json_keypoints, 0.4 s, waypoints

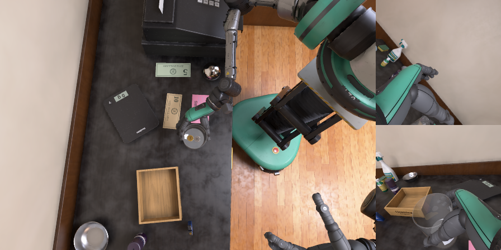R 500 -227 144, 54 50 -68, 71 -71 5, 82, tips 15 -6 125, 21 90 126, 4 92 126, -13 88 122, -28 84 109. L 498 59 517, -5 -100 -5, -100 4 1, 96, tips 15 12 123, 21 -106 124, 4 -106 125, -13 -107 122, -28 -104 102. Camera 586 -147 1005, -11 -14 -98, -74 67 -1
{"right": {"points": [434.6, -286.5, 225.6, 463.7, -190.7, 142.1, 535.8, -262.9, 146.8], "thumb": [15.2, -6.1, 124.7], "index": [21.0, 90.1, 125.8], "middle": [3.6, 91.8, 125.7], "ring": [-12.8, 88.2, 121.7], "little": [-27.6, 84.4, 108.7]}, "left": {"points": [503.8, 178.6, 522.5, 440.4, 61.5, 517.4, 556.3, 56.3, 516.2], "thumb": [15.1, 12.0, 123.1], "index": [21.1, -105.6, 124.2], "middle": [4.0, -106.2, 125.3], "ring": [-12.6, -106.9, 121.5], "little": [-28.1, -104.4, 102.2]}}

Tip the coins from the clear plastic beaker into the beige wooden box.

{"right": {"points": [461.1, -277.4, 261.9, 489.8, -196.7, 166.7, 555.2, -257.0, 177.5], "thumb": [14.2, 9.9, 127.7], "index": [20.9, 77.8, 125.9], "middle": [3.9, 78.8, 124.6], "ring": [-12.6, 85.2, 121.6], "little": [-27.6, 84.5, 109.2]}, "left": {"points": [504.0, 178.8, 522.4, 440.6, 61.7, 517.3, 556.5, 56.5, 516.2]}}
